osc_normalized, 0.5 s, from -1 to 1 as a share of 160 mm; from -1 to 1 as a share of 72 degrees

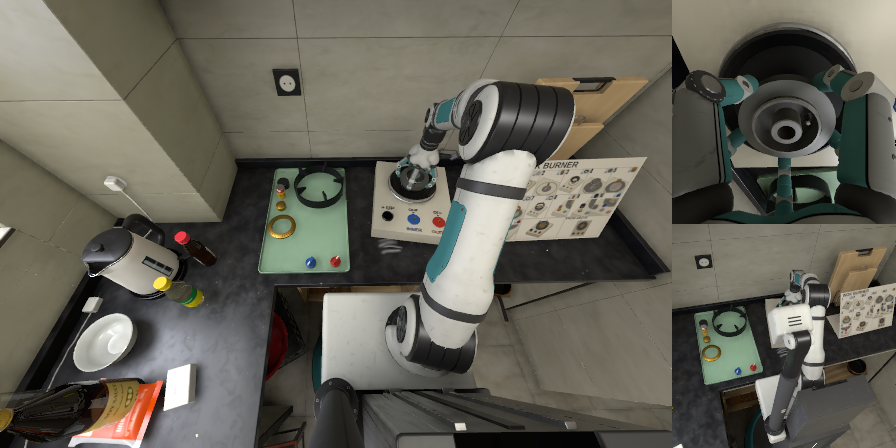R 628 -128 117, 3 -1 -100, -40 92 -2, 100, tips 0 -55 146, 56 -17 146, 35 49 147, -34 47 146, -52 -17 146. Base. Camera 12 185 759, 53 0 -85, -1 -100 0

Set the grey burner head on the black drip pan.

[0.002, 0.001, -0.079, 0.000, 0.000, 0.000, -0.07, 0.000, 0.000, 0.000, 0.000, 0.000, 0.000, 0.000, 0.000, 0.000, 0.000, 0.000, 0.000, -0.007, 0.008, 0.000, 0.000, 0.000, 0.000]
